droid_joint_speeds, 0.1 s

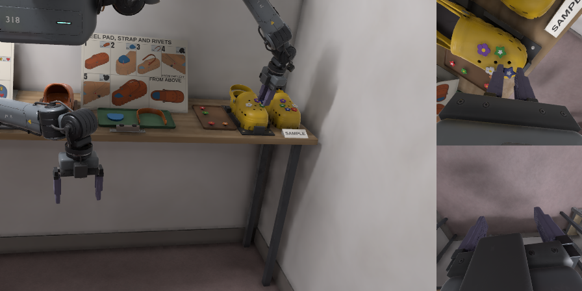R joints 10 -9 -42 88 0 -102 43, 386 70 -16, 0 0 -100, 0 -100 0, 94. L joints -13 117 -74 78 -21 41 5, 37 794 131, -25 -6 -97, 95 19 -25, 24. Torso joints 430. Base. Camera 1502 -78 657, -82 40 -40, 38 92 14

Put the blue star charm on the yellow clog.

[0.01, -0.01, 0.00, -0.02, 0.00, 0.01, 0.00, 0.00, -0.09, -0.20, 0.05, -0.20, 0.01, 0.02, -0.08, 0.75, 0.001, 0.000, 0.000, 0.00]
